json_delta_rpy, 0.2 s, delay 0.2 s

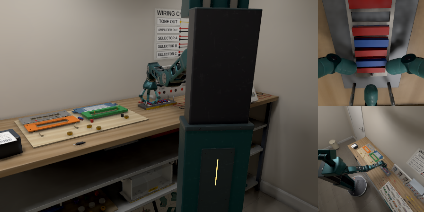R 660 181 28, -8 11 -99, -100 -1 8, 38, tips 0 -30 137, 27 15 137, -18 10 132. Base. Camera -945 291 503, 95 -11 -29, -11 -99 2

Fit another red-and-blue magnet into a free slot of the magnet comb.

{"arm": {"position": {"x": 0.0, "y": 0.4, "z": -0.7}, "grip": 0.23, "thumb": {"thumb_x": 0.0, "thumb_y": -5.5, "thumb_z": 3.0}, "index": {"index_x": 7.4, "index_y": 5.2, "index_z": 4.1}}}
